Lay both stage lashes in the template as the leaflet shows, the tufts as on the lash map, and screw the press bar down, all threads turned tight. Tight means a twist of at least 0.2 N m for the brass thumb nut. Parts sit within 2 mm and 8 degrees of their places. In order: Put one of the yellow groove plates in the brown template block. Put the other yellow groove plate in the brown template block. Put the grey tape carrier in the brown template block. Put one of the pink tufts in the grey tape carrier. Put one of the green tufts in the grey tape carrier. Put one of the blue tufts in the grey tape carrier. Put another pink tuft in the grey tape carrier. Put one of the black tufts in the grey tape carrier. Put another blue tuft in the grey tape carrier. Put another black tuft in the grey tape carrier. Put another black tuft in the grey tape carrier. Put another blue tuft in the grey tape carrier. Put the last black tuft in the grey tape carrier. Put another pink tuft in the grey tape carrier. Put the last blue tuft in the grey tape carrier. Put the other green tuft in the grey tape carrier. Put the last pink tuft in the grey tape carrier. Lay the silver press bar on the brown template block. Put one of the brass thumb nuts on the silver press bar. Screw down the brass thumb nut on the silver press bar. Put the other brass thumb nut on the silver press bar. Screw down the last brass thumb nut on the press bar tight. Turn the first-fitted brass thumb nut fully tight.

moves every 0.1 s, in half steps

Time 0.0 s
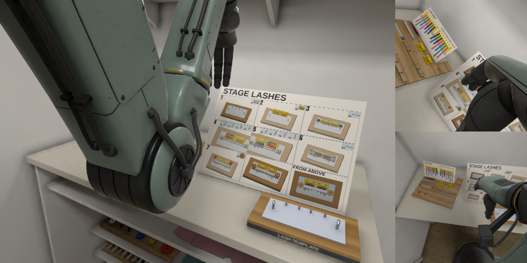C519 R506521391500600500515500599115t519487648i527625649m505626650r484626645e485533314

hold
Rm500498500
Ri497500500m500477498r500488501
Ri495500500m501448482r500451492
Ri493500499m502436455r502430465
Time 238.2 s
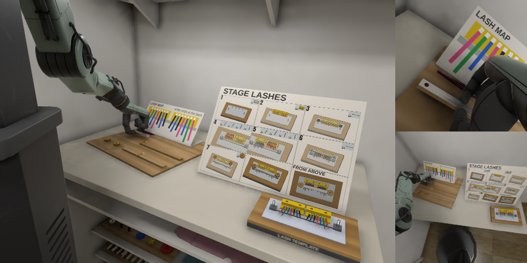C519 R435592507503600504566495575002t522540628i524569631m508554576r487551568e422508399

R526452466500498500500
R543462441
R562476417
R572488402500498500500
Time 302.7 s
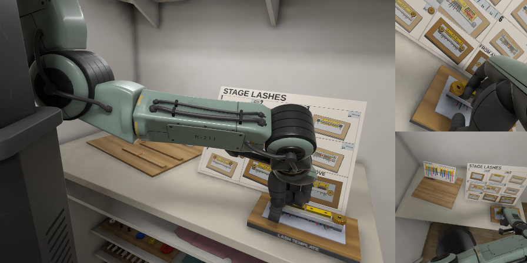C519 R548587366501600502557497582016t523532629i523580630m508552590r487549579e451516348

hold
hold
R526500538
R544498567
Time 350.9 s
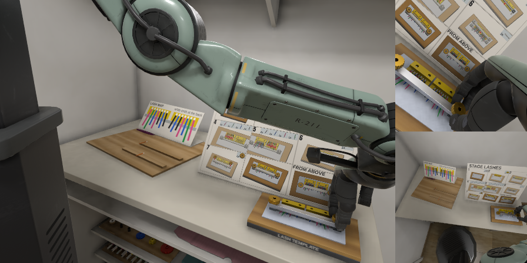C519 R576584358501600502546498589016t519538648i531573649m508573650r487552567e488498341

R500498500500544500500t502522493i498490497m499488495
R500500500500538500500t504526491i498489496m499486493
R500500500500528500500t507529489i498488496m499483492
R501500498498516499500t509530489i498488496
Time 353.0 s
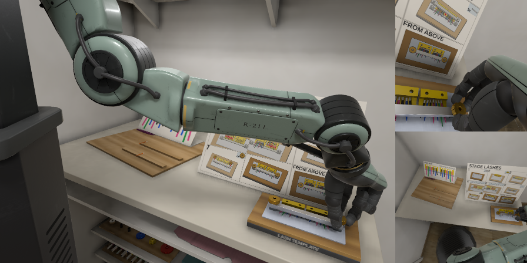C519 R576584358502600501586498551013t514539647i532572649m506572650r487552567e468511347

R501500503500528500500
R500500500500518500500
hold
Rt518530488i496485494
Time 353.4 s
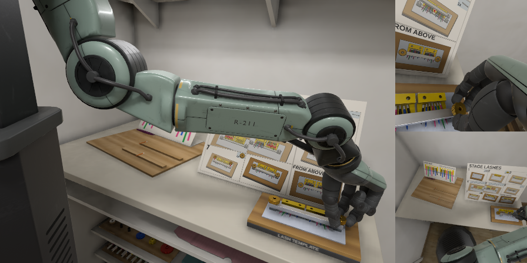C519 R576584358502600501592498540014t514539647i531572649m506572650r487552567e465512348

hold
R500500500500506500500
R499500502499516502500
R496500507499526502500i497481493m501489494
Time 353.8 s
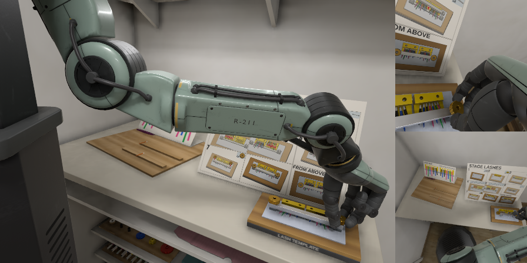C519 R577584357502600500594498533012t518539648i530575649m506566647r487552567e464512348

R495500509500530500500m501494497
R495500509500528500500
R497500510500518500500
hold
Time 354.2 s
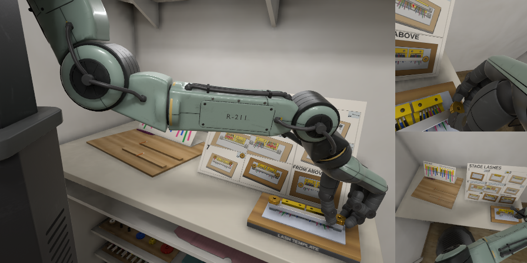C519 R576584358502600500598498518014t522538648i530575650m507569648r487552567e461513350

Rt510531487m500490495
hold
R499500502500500500500
hold
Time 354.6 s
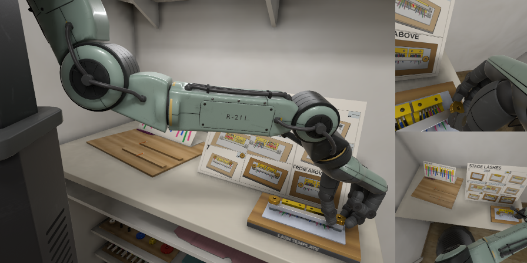C519 R576584358502600500598498518014t522539648i530575650m507568648r487552567e461513350

Rt509530488
hold
R500500500500500500500
hold
Rt507530487m500491496
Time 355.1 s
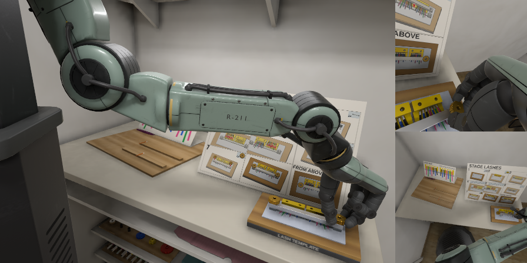C519 R576584358502600500598498519014t522538648i530575650m507568648r487552567e461513350

hold
R500500500500500500500
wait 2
Rt506530488m500492496
hold
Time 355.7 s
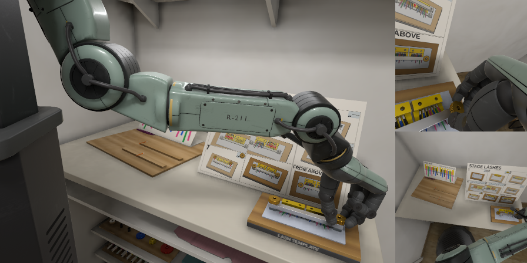C519 R576584358502600500598498520015t522538648i530576650m507569648r487552567e461513350

Rt503517494i498489496m500495498
Rt501502500i500499500m500499500
Rt500499500i500501500m500501500
hold
Rt501500500i500501500m500501500
Rm500501500
Rt501496500i499504500m500505500
Rt499493500i500508500m500513501r500498505
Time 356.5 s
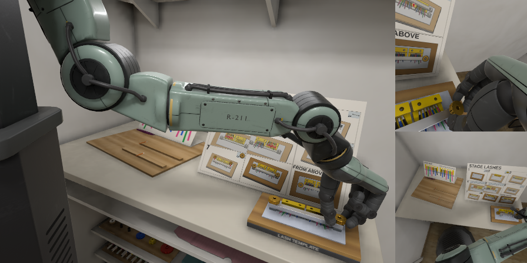C519 R576584357502600500598498519021t522535648i530579650m507571648r487552567e462513350

Rt498493500i500506500m501514501r500498506
Rt498497500i501502500m501508501r500499506
Ri500498500m501501501r500499507
Ri500498500r500499506
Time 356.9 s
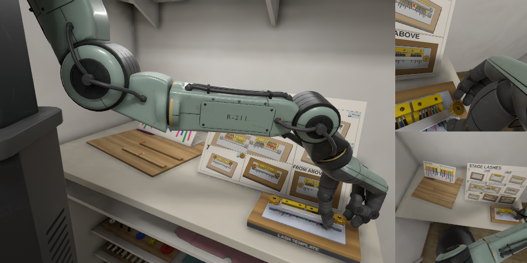C519 R576584357502600500598498519035t520529648i531584650m508583650r487550575e462513350

Rm500499500r500498505
hold
hold
R498482504502504501500t499496501i500504500m500504500
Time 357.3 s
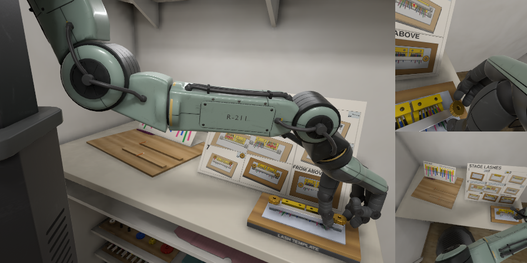C519 R576584357502600500598498519034t520529648i530582650m508582650r487548579e462513350

R493462505t499493501i500507500m500508500
R475448496499502502500t499491500i500509500m500510500
R453442483
R432452470m500503500
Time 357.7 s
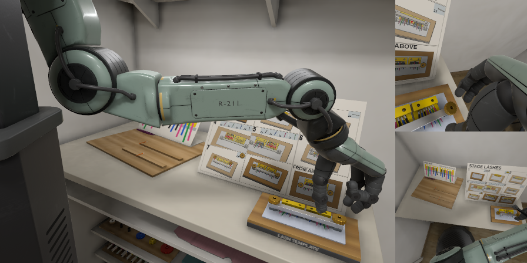C519 R571573356502600500599498517052t519521649i530591650m508592650r487548579e455515350

R420470463501500503500
R427486467
R439496473
R455502479
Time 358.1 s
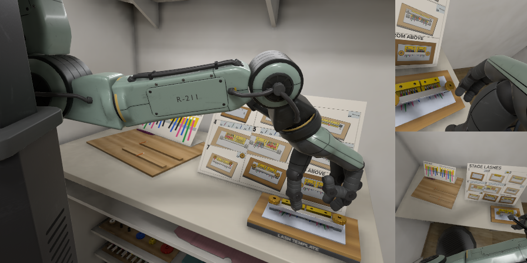C519 R555568349501600501599498517053t519520648i530592650m508593650r487548579e440519349

R469502486498500504500
R484502492
R495502497
hold
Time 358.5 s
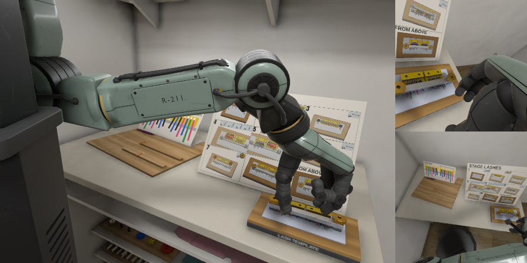C519 R551569347500600500599500517053t519520648i530592650m508593650r487548579e437519350

hold
hold
hold
hold
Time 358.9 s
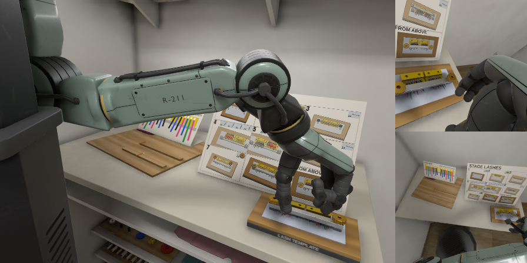C519 R551569347500600500599500517053t519520648i530592650m508593650r487548579e437519350

hold
hold
hold
hold
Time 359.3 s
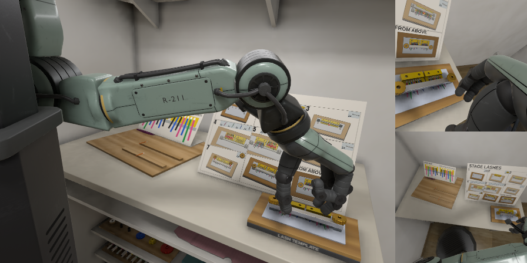C519 R551569347500600500599500517053t519520648i530592650m508593650r487548579e437519350

done
